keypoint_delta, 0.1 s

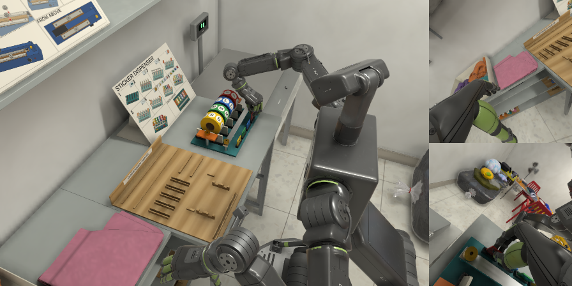R 178 950 1233, 2 100 -2, 93 -2 -36, 1, tips 16 38 124, 24 54 125, 7 53 126, -10 41 60, -22 40 55. L -49 772 378, 1 100 0, 95 -1 -31, 96, tips 15 12 123, 21 -106 124, 4 -106 125, -13 -107 122, -28 -104 102. Base. Camera 1792, 0 68 73, 100 0 0

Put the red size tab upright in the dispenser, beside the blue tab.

R500505500505499499497499502t500505499i499497499m500497499r500500500l500500500 L500500500 B500500500
